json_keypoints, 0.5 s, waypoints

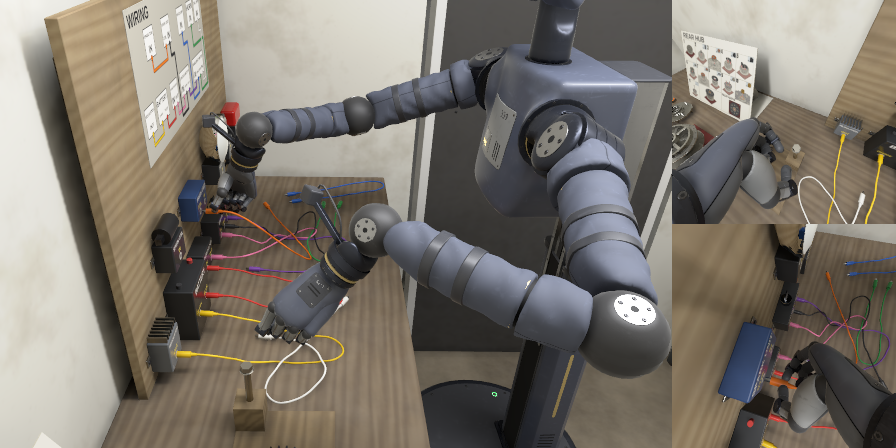R 697 -64 187, 49 47 -73, -8 -81 -58, 1, tips 18 35 106, 19 56 108, 6 45 62, -10 43 56, -22 42 51. L 523 339 231, 26 -47 -85, -70 -70 17, 11, tips 18 -29 106, 18 -65 108, 6 -43 74, -10 -40 66, -21 -39 60. Base. Camera 466 983 781, -3 -86 -51, -100 3 1
{"right": {"points": [637.8, -120.5, 275.2, 697.5, -55.4, 193.3, 695.8, -72.3, 181.3], "thumb": [17.5, 34.6, 106.0], "index": [18.6, 55.9, 107.8], "middle": [6.4, 45.1, 62.4], "ring": [-9.7, 43.1, 55.7], "little": [-21.9, 41.6, 50.8]}, "left": {"points": [491.7, 394.9, 332.7, 512.0, 328.4, 233.7, 533.3, 349.7, 228.5], "thumb": [17.6, -28.6, 106.2], "index": [17.6, -65.2, 107.5], "middle": [6.3, -43.2, 74.2], "ring": [-9.9, -40.1, 66.0], "little": [-21.1, -38.7, 59.6]}, "base": [0.0, 0.0, 0.000]}

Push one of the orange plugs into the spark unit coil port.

{"right": {"points": [644.0, -120.0, 275.6, 703.7, -55.4, 193.5, 702.1, -71.6, 181.9], "thumb": [18.4, 39.8, 103.8], "index": [19.6, 51.7, 105.9], "middle": [6.4, 45.1, 62.3], "ring": [-9.8, 43.3, 55.5], "little": [-21.5, 41.6, 50.9]}, "left": {"points": [491.6, 395.2, 332.7, 511.5, 328.2, 233.9, 533.7, 350.4, 228.5], "thumb": [17.5, -27.6, 106.9], "index": [17.6, -65.0, 107.5], "middle": [6.3, -43.3, 74.2], "ring": [-9.9, -40.2, 65.7], "little": [-21.4, -39.7, 58.4]}, "base": [-0.1, 0.0, 0.000]}
